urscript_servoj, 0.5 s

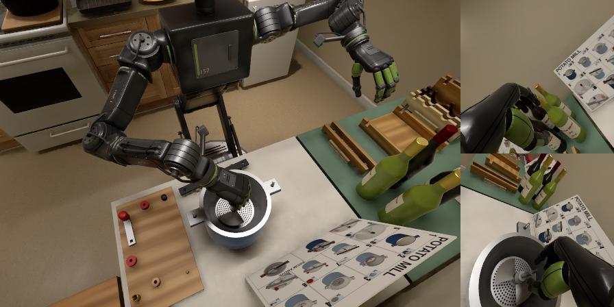R joints 66 39 -52 93 80 -74 -15, 539 -127 181, 3 2 -100, 51 86 4, 16, tips 15 25 124, 15 69 125, 7 44 74, -10 40 66, -21 39 59. L joints 140 80 -120 132 55 -64 58, 472 317 339, 45 10 -89, -89 3 -45, 51, tips 15 -14 124, 21 -80 125, 4 -80 126, -13 -80 122, -28 -82 109. Torso joints 405. Base. Camera 775 -247 759, -53 24 -81, 40 91 0
servoj([1.1551, 0.6805, -0.9159, 1.6178, 1.4040, -1.2840, -0.2624]) # right
rq_move(212) # right
set_thumb([0.015, 0.025, 0.124]) # right
set_index([0.015, 0.069, 0.125]) # right
set_middle([0.007, 0.044, 0.074]) # right
set_ring([-0.010, 0.040, 0.066]) # right
set_little([-0.021, 0.039, 0.059]) # right
servoj([2.4522, 1.3913, -2.0937, 2.2993, 0.9517, -1.1196, 1.0070]) # left
rq_move(120) # left
set_thumb([0.015, -0.014, 0.124]) # left
set_index([0.021, -0.080, 0.125]) # left
set_middle([0.004, -0.080, 0.126]) # left
set_ring([-0.013, -0.080, 0.122]) # left
set_little([-0.028, -0.082, 0.109]) # left
set_torso([0.405])
set_base([0.000, 0.000, 0.0000])

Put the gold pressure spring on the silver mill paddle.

servoj([1.1062, 0.8500, -0.8271, 1.8267, 1.2321, -1.1426, -0.0831]) # right
rq_move(206) # right
set_thumb([0.015, 0.023, 0.124]) # right
set_index([0.015, 0.070, 0.125]) # right
set_little([-0.021, 0.039, 0.060]) # right
rq_move(121) # left
set_thumb([0.015, -0.013, 0.124]) # left
set_middle([0.004, -0.080, 0.125]) # left
set_base([0.000, 0.000, 0.0001])
